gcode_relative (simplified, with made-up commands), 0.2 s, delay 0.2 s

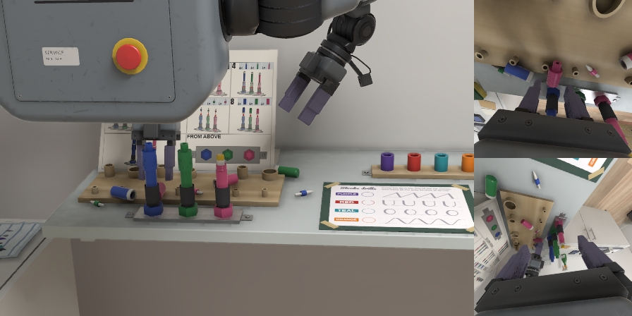R 466 -215 199, -29 54 -79, -88 -48 0, 94. L 426 81 67, -29 0 -96, 2 -100 -1, 46. Base. Camera -1018 -364 621, 93 17 -33, 17 -98 -4

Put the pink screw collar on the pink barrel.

T2 G91 G1 X0.4 Y1.4 Z-10.1 A-0.3 B0.4 C0.0 S46.3
